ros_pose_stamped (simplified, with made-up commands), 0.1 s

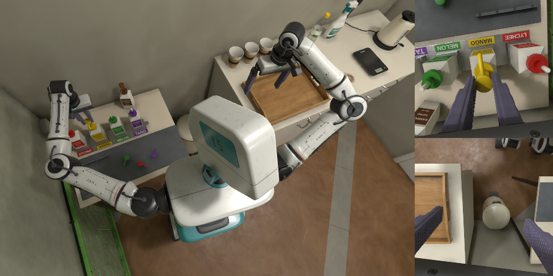R 360 -289 521, 0 0 -100, 0 100 0, 128. L 541 460 229, 0 0 -100, -14 99 0, 25. Base. Camera -61 159 1231, 34 -22 -91, -29 -95 12
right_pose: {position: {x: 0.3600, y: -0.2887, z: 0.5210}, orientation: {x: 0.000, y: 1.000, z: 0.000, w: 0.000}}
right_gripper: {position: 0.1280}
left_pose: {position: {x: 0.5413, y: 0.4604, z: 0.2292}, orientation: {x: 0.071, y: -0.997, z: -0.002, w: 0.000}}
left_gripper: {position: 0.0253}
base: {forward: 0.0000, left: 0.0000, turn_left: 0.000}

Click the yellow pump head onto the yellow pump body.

left_pose: {position: {x: 0.5413, y: 0.4604, z: 0.2202}, orientation: {x: 0.071, y: -0.997, z: -0.002, w: 0.000}}
left_gripper: {position: 0.0150}
base: {forward: -0.0002, left: 0.0000, turn_left: 0.000}
